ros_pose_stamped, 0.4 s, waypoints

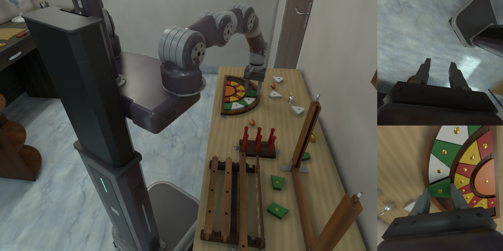R 588 -190 55, 0 0 -100, -23 97 0, 49. L 151 384 151, 0 0 -100, -76 -65 0, 47. Base. Camera -438 -603 745, 59 48 -65, 60 -80 -4
right_pose: {position: {x: 0.5877, y: -0.1901, z: 0.0546}, orientation: {x: 0.117, y: -0.993, z: 0.000, w: 0.001}}
right_gripper: {position: 0.0491}
left_pose: {position: {x: 0.1508, y: 0.3838, z: 0.1514}, orientation: {x: 0.907, y: -0.421, z: 0.000, w: 0.001}}
left_gripper: {position: 0.0467}
base: {forward: 0.0000, left: 0.0000, turn_left: 0.000}

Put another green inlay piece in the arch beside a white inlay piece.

right_pose: {position: {x: 0.5880, y: -0.1901, z: 0.0399}, orientation: {x: 0.122, y: -0.993, z: -0.002, w: -0.002}}
right_gripper: {position: 0.0432}
left_pose: {position: {x: 0.1507, y: 0.3837, z: 0.1514}, orientation: {x: 0.907, y: -0.421, z: 0.000, w: 0.000}}
base: {forward: 0.0000, left: 0.0001, turn_left: 0.000}
